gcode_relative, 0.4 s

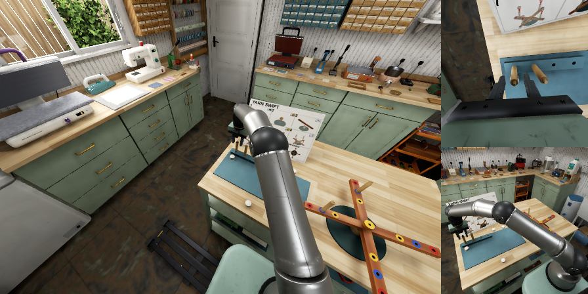R 587 411 108, 0 0 -100, -3 -100 0, 40. Base. Camera 2 190 727, 59 34 -73, 50 -87 0

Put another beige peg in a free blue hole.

G91 G1 X0.0 Y0.0 Z-13.6
